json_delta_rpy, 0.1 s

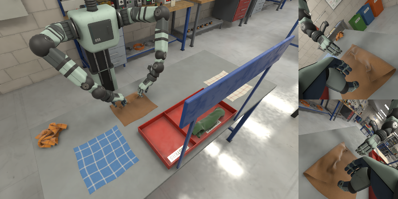R 457 -103 75, -9 0 -100, 3 100 -1, 30, tips 13 18 104, 17 61 106, 3 61 105, -10 61 102. L 461 76 77, -9 0 -100, -1 100 0, 30, tips 13 -18 105, 18 -61 105, 4 -61 105, -11 -61 102. Base. Camera 1086 -309 770, -57 40 -72, 58 82 -1

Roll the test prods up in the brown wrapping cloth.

{"right": {"position": {"x": 13.2, "y": 1.1, "z": -2.6}, "rotation": {"roll": 0.2, "pitch": -1.1, "yaw": 0.5}}, "left": {"position": {"x": 11.8, "y": 0.1, "z": -3.5}, "rotation": {"roll": 0.2, "pitch": -1.1, "yaw": 0.5}}}
